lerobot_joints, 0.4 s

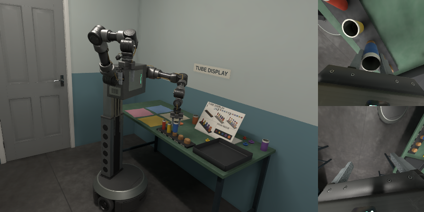R joints -6 146 8 96 -79 55 110, 385 -503 1372, 0 0 -100, 0 100 0, 110. L joints 87 9 -110 89 -70 -2 97, 510 83 919, 0 0 -100, 95 30 0, 44. Torso joints 827. Base. Camera 1148 -1592 1636, -42 86 -30, 89 46 7
{"right_j1.pos": -5.5, "right_j2.pos": 146.1, "right_j3.pos": 8.1, "right_j4.pos": 96.5, "right_j5.pos": -78.9, "right_j6.pos": 55.0, "right_j7.pos": 109.5, "right_grip.pos": 100, "left_j1.pos": 87.5, "left_j2.pos": 9.3, "left_j3.pos": -109.7, "left_j4.pos": 89.1, "left_j5.pos": -70.0, "left_j6.pos": -2.0, "left_j7.pos": 97.2, "left_grip.pos": 40, "t1.pos": 827.3, "forward.pos": 0.0, "left.pos": 0.0, "turn_left.pos": 0.0}

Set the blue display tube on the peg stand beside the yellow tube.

{"right_j1.pos": -5.5, "right_j2.pos": 146.5, "right_j3.pos": 7.9, "right_j4.pos": 96.1, "right_j5.pos": -79.1, "right_j6.pos": 55.4, "right_j7.pos": 109.0, "right_grip.pos": 100, "left_j1.pos": 87.3, "left_j2.pos": 9.0, "left_j3.pos": -111.5, "left_j4.pos": 88.9, "left_j5.pos": -67.9, "left_j6.pos": -2.2, "left_j7.pos": 97.2, "left_grip.pos": 35, "t1.pos": 824.9, "forward.pos": 0.1, "left.pos": 0.0, "turn_left.pos": 0.0}
